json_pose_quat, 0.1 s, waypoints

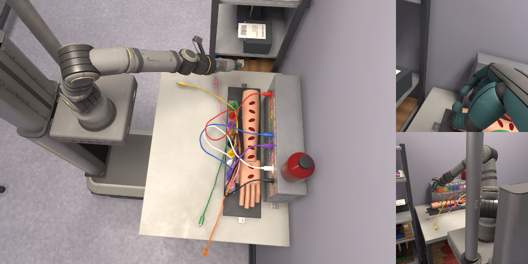R 554 178 1036, 24 53 -81, 97 -19 16, 6, tips 15 26 90, 15 53 91, 5 37 62. Base. Camera 489 -413 1901, -3 35 -94, 100 8 -1
{"arm": {"position": [0.554, 0.178, 1.036], "rotation": [0.128, -0.721, -0.622, -0.277], "gripper": 0.006, "thumb": [0.015, 0.026, 0.090], "index": [0.015, 0.053, 0.091], "middle": [0.005, 0.037, 0.062]}, "base": [0.000, 0.000, 0.000]}

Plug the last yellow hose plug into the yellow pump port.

{"arm": {"position": [0.469, 0.210, 0.988], "rotation": [0.280, -0.433, -0.847, -0.132], "index": [0.015, 0.052, 0.091]}, "base": [0.000, 0.001, 0.001]}
